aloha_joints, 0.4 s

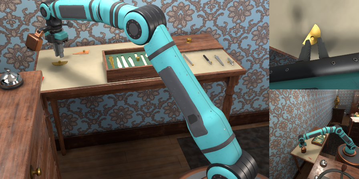R joints -19 36 64 0 80 -98, 949 305 51, -1 -1 -100, -89 -45 1, 19. Camera -411 651 688, 74 -42 -53, -50 -87 -2
[-0.331, 0.635, 1.109, -0.003, 1.401, -1.707, 0.17]

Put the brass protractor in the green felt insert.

[-0.333, 0.645, 1.094, -0.001, 1.400, -1.685, 0.17]
